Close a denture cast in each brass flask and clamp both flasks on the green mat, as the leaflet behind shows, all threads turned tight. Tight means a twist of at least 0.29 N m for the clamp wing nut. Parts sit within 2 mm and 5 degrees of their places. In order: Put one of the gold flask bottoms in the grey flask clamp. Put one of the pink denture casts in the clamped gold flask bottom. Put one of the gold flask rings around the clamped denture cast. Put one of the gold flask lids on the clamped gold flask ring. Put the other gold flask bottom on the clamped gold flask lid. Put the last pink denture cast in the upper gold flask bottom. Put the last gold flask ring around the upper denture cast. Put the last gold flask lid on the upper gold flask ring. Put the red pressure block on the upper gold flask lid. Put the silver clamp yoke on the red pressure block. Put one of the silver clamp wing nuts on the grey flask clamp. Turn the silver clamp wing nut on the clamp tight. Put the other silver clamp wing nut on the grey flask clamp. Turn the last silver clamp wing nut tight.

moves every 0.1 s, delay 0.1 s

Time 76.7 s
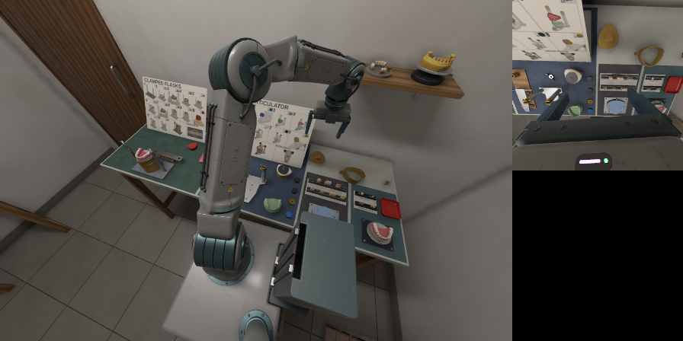C553 R565611382500600500598500479110e492535337 E426554

R531486484
R536510481
R536528482e523514509
R533536483e523516511
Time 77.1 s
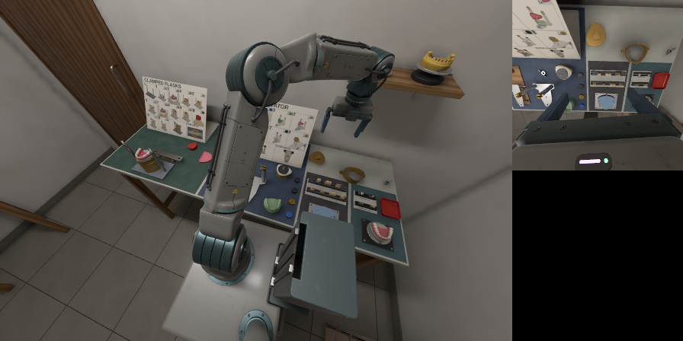C553 R578607375500600499598500479110e499536335 E426554

R530539484e523517510
R529540486
R530541487
R530540489501501499500
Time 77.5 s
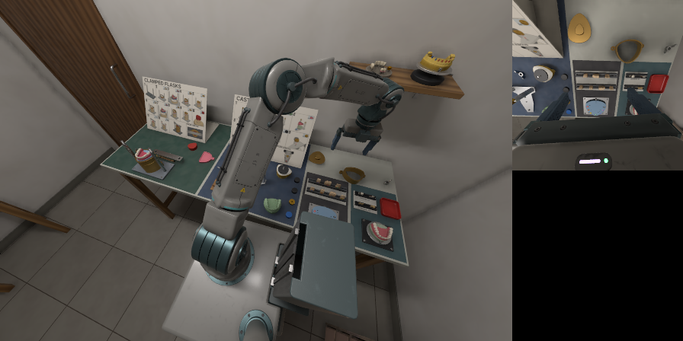C553 R591625369500600499598500479110e510544340 E426554

R530540492
R531540495
R533539501
R534537508
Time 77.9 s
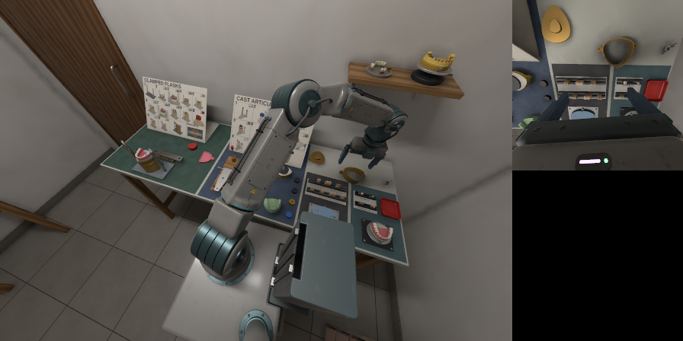C553 R605642366500600500597500478110e523555342 E426554

R533531519
R531526528
R528525531
R523527528
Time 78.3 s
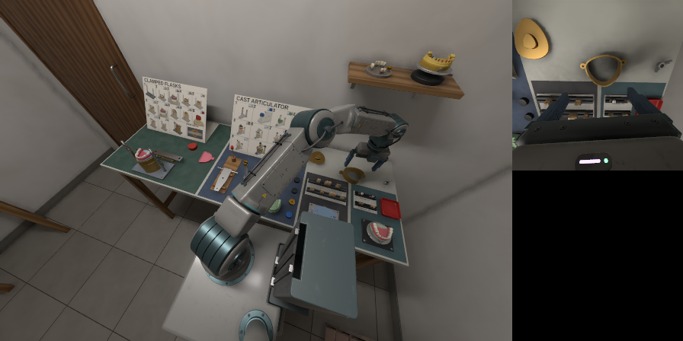C553 R619655375500600500597500478110e537574344 E426554

R514528518
R505525508
R501514503
R500504501
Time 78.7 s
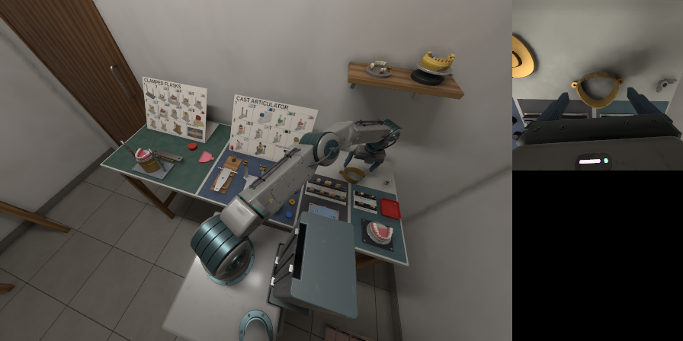C553 R624667381500600500597500478110e546591342 E426554

hold
hold
hold
hold
R500512500
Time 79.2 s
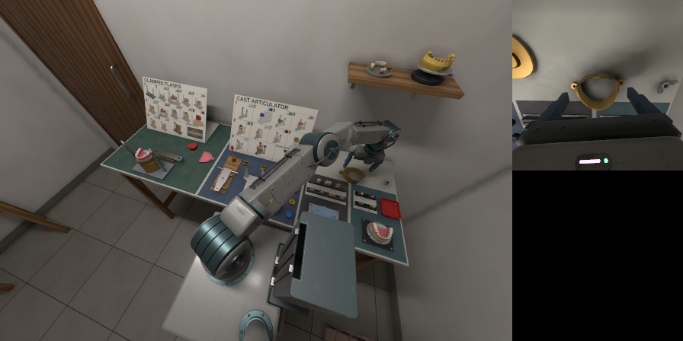C553 R624667381500600500597500478110e546592342 E426554

R500523500499500500500
R500526500
R500519500
R500511500
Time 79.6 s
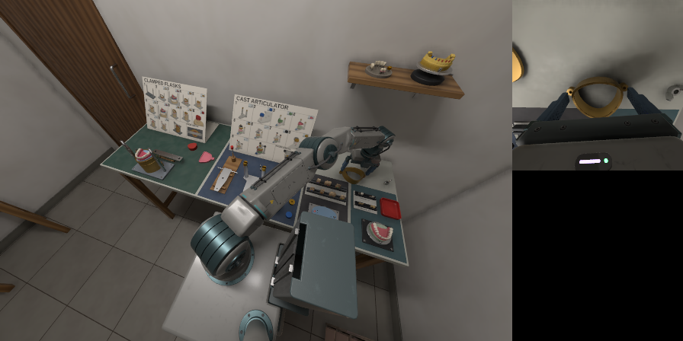C553 R624676381500600499597500478110e547596343 E426554

hold
R500500500
R500499499500500500460
R500500500500500500460
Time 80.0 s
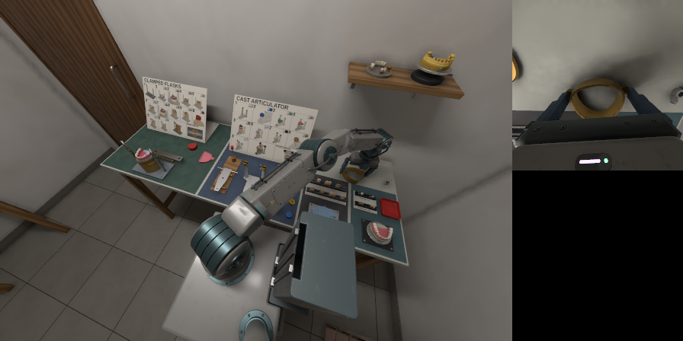C553 R624677381500600500597500478109e548598343 E426554

R500500500500500500460
R500500500500500500490
R500500500500500500490
R500500500500500500490
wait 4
R499486500
R499470499
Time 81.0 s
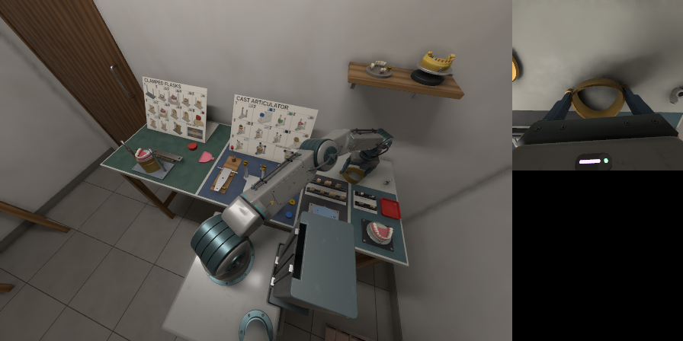C553 R624677381500600500597500478096e548598342 E426554

R498455495e491471501
R494451489e487464503
R483459484
R470472478
